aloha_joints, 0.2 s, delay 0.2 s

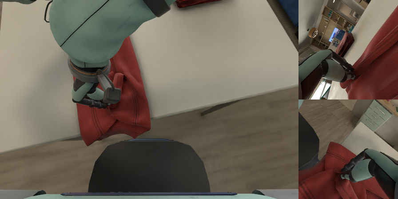R joints 141 25 -101 110 138 -44 9, 319 115 43, -12 -30 -95, -19 94 -27, 0, tips 12 31 105, 18 42 105, 4 41 105. L joints 106 74 -97 98 -41 19 109, 637 142 32, 31 -24 -92, -31 89 -34, 0, tips 12 -32 105, 18 -43 106, 4 -43 106. Torso joints 94. Base. Head 0 54. Camera 236 1 373, 27 0 -96, 0 -100 0
[1.851, 1.288, -1.692, 1.719, -0.713, 0.337, 1.908, 0.00, 0.012, -0.032, 0.105, 0.018, -0.043, 0.106, 0.004, -0.043, 0.106, 2.454, 0.440, -1.759, 1.924, 2.406, -0.765, 0.164, 0.00, 0.012, 0.031, 0.105, 0.018, 0.042, 0.105, 0.004, 0.041, 0.105, 0.094, 0.000, 0.000, 0.000, -0.002, 0.941]

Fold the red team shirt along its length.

[1.843, 1.287, -1.687, 1.716, -0.711, 0.337, 1.902, 0.00, 0.020, -0.075, 0.076, 0.014, -0.015, 0.088, 0.004, -0.028, 0.096, 2.447, 0.424, -1.767, 1.918, 2.388, -0.751, 0.168, 0.00, 0.019, 0.075, 0.076, 0.014, 0.014, 0.088, 0.004, 0.027, 0.097, 0.094, 0.000, 0.000, 0.000, -0.002, 0.940]
